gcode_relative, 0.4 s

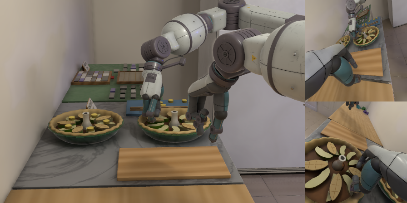R 743 -195 39, -1 0 -100, 32 95 0, 18, tips 24 30 134, 26 82 136, 9 55 85. L 637 180 146, 0 0 -100, -49 87 0, 14, tips 21 -34 153, 23 -83 155, 8 -54 93. Camera 825 1078 513, -6 -95 -30, -100 6 0

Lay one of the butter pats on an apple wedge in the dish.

T1 G91 G1 X-0.3 Y-4.0 Z9.1 A0.0 B0.0 C0.0 S20.9
T1 M100 (thumb) -0.1 1.5 0.0
T1 M100 (middle) 0.0 -0.2 4.6
T2 G91 G1 X0.0 Y0.0 Z0.0 A0.0 B0.0 C0.0 S14.2
